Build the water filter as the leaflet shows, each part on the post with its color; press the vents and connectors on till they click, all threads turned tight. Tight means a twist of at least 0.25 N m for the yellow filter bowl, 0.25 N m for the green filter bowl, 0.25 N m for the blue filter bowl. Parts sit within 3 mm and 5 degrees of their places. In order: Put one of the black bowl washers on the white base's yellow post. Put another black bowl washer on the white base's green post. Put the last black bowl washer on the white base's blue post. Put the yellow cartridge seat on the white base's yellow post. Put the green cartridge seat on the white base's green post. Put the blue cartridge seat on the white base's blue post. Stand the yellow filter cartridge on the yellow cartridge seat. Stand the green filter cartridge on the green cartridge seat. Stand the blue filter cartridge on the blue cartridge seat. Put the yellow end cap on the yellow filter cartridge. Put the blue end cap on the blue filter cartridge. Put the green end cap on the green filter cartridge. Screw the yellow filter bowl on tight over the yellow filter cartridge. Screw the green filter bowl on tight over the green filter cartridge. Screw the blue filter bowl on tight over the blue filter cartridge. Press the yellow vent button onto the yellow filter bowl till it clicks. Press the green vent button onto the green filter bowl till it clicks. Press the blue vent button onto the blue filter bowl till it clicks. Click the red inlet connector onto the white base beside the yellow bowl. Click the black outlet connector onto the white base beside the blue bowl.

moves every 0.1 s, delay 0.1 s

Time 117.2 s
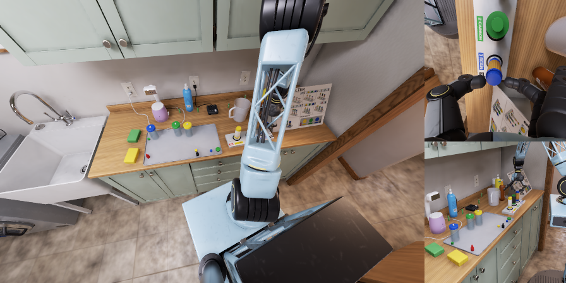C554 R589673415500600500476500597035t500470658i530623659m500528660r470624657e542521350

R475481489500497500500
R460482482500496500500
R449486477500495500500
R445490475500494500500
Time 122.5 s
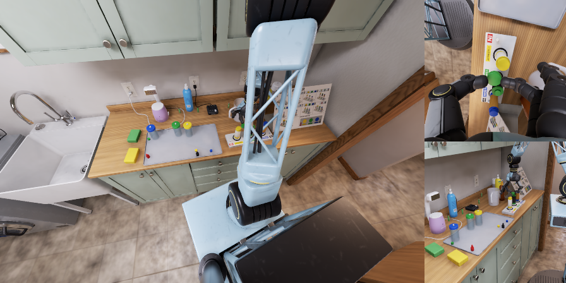C554 R552663401499600500470500595023t500474658i530595676m500520660r470595675e528508326

R540508522500505499500
R524514513
R510516506
R502510501
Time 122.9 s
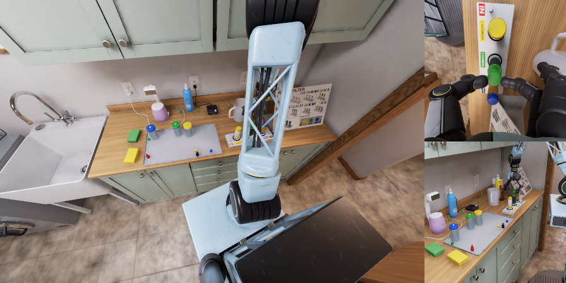C554 R566668409500600499476501597023t500474658i530595676m500520660r470595675e531514338

R500503500501501500500
hold
R499500499500500500500
Rt500508496i500501500m500488495r500501500
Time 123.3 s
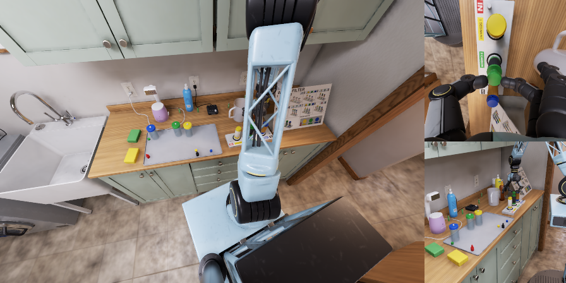C554 R567669410500600500477500597023t500474658i530595676m500520660r470595675e531515340

R500502500t500513494i500502499m500482491r500502500
R500505500t500515493i500501500m500479489r500501500
R499507500t500515492m500478488r500499501
R499508499t500515492i500499501m500477488r500498501
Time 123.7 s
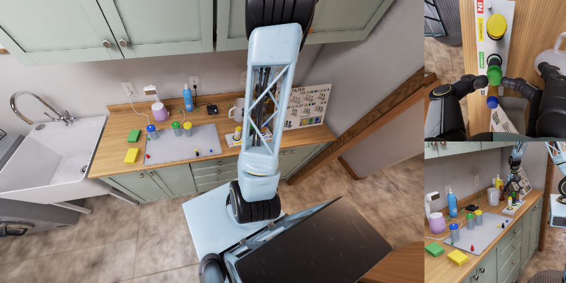C554 R566671409500600500476500597023t500474659i530597675m500521660r470597675e531515341

R500507499i500498501
R500507500
R500508500
R500511500
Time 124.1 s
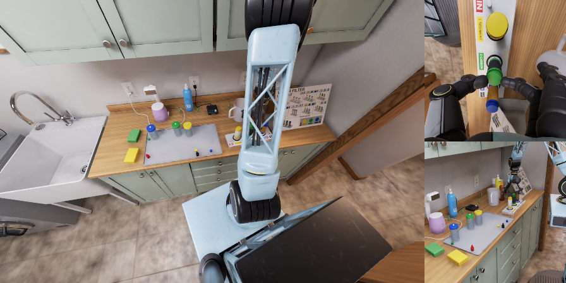C554 R566674410500600500476500597023t500474659i530595676m500521661r470596676e531516343

R500512500
R499514500
R499514500
R499512499
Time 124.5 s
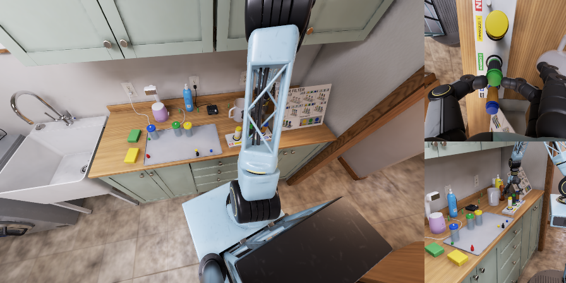C554 R567675410500600500476500597024t500474657i530595676m500521659r470596676e532517345

R499506499
R500501500
R500500500
hold
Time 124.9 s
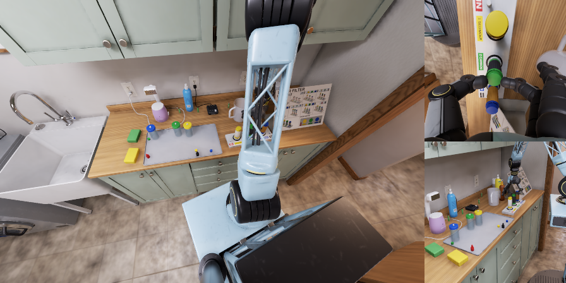C554 R566674410500600500476500597023t500474658i530595676m500520660r470596676e532517344

hold
Rt500512494m500481490r500499500
Rt500505503i500499501m500487499r500498501
Rt500484518i500498501m500513517r500497501
Rt500454522i500496502m500550522r500497502
Rt500441515m500561518r500497502
